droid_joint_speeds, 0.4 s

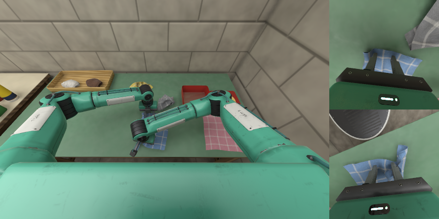R joints 67 2 -105 106 59 -85 120, 347 107 14, 7 -1 -100, 17 98 0, 41. L joints 67 30 -91 95 72 -81 -111, 540 104 14, -7 0 -100, 3 -100 0, 41. Torso joints 681. Base. Head 0 54. Camera 127 1 661, 58 0 -81, 0 -100 0

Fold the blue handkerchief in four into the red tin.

[0.00, 0.01, 0.01, 0.01, 0.00, 0.00, 0.00, 0.67, 0.00, 0.00, 0.00, 0.00, 0.00, 0.00, 0.00, 0.66, -0.001, 0.000, 0.000, 0.000, 0.00, 0.00]
